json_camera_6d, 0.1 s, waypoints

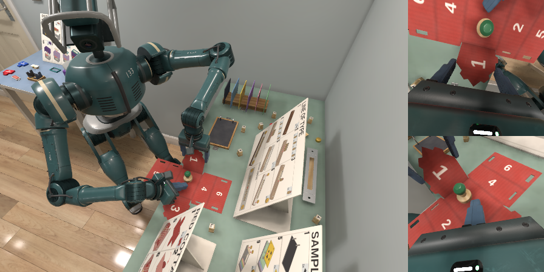R -78 193 853, 66 9 75, 57 59 -57, 0. L -36 81 899, 1 68 73, -94 -25 24, 87. Base. Camera 1551, -1 -68 -73
{"right": {"position": [-0.078, 0.193, 0.853], "rotation": [0.490, -0.804, -0.337, 0.574, 0.589, -0.569], "gripper": 0.000}, "left": {"position": [-0.036, 0.081, 0.899], "rotation": [-0.349, 0.686, -0.638, -0.937, -0.251, 0.242], "gripper": 0.087}, "base": [0.000, 0.000, 0.000]}

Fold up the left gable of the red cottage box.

{"right": {"position": [-0.079, 0.195, 0.855], "rotation": [0.498, -0.798, -0.341, 0.564, 0.596, -0.572], "gripper": 0.000}, "left": {"position": [-0.044, 0.093, 0.878], "rotation": [-0.349, 0.684, -0.640, -0.937, -0.251, 0.243], "gripper": 0.086}, "base": [0.000, 0.000, -0.001]}
